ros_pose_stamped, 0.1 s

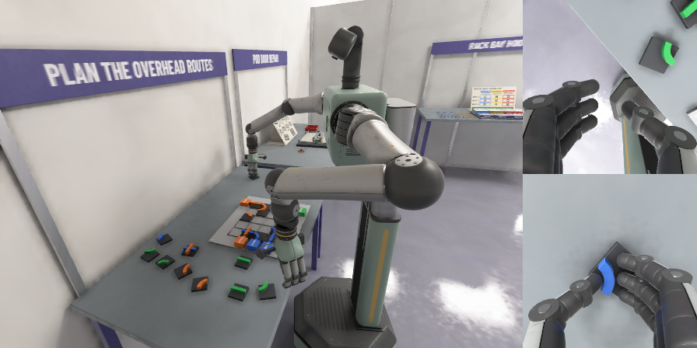R 543 -534 852, 0 4 -100, 7 100 4, 17, tips 0 -18 145, 23 17 146, 0 16 147, -23 16 147. L 277 461 963, -3 5 -100, 48 -88 -6, 25, tips 0 22 144, 23 -20 146, 0 -20 146, -23 -20 146. Base. Camera 253 1017 1550, 14 -90 -41, -99 -13 -6
right_pose: {position: {x: 0.5430, y: -0.5343, z: 0.8522}, orientation: {x: -0.034, y: -0.999, z: -0.022, w: 0.000}}
right_gripper: {position: 0.0166}
right_thumb: {thumb_x: 0.0000, thumb_y: -0.0183, thumb_z: 0.1450}
right_index: {index_x: 0.0230, index_y: 0.0171, index_z: 0.1464}
right_middle: {middle_x: 0.0000, middle_y: 0.0160, middle_z: 0.1467}
right_ring: {ring_x: -0.0230, ring_y: 0.0162, ring_z: 0.1465}
left_pose: {position: {x: 0.2767, y: 0.4611, z: 0.9627}, orientation: {x: -0.969, y: -0.247, z: 0.010, w: 0.026}}
left_gripper: {position: 0.0249}
left_thumb: {thumb_x: 0.0000, thumb_y: 0.0222, thumb_z: 0.1444}
left_index: {index_x: 0.0230, index_y: -0.0204, index_z: 0.1461}
left_middle: {middle_x: 0.0000, middle_y: -0.0204, middle_z: 0.1461}
left_ring: {ring_x: -0.0230, ring_y: -0.0204, ring_z: 0.1461}
base: {forward: 0.0000, left: 0.0000, turn_left: 0.000}

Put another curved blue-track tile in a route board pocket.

right_pose: {position: {x: 0.5430, y: -0.5341, z: 0.8464}, orientation: {x: -0.034, y: -0.999, z: -0.022, w: -0.001}}
right_gripper: {position: 0.0000}
right_thumb: {thumb_x: 0.0000, thumb_y: -0.0133, thumb_z: 0.1450}
right_index: {index_x: 0.0230, index_y: 0.0138, index_z: 0.1471}
right_middle: {middle_x: 0.0000, middle_y: 0.0110, middle_z: 0.1468}
right_ring: {ring_x: -0.0230, ring_y: 0.0112, ring_z: 0.1465}
left_pose: {position: {x: 0.2763, y: 0.4610, z: 0.9629}, orientation: {x: -0.969, y: -0.247, z: 0.010, w: 0.026}}
left_gripper: {position: 0.0252}
left_thumb: {thumb_x: 0.0000, thumb_y: 0.0224, thumb_z: 0.1445}
left_index: {index_x: 0.0230, index_y: -0.0208, index_z: 0.1462}
left_middle: {middle_x: 0.0000, middle_y: -0.0208, middle_z: 0.1462}
left_ring: {ring_x: -0.0230, ring_y: -0.0208, ring_z: 0.1462}
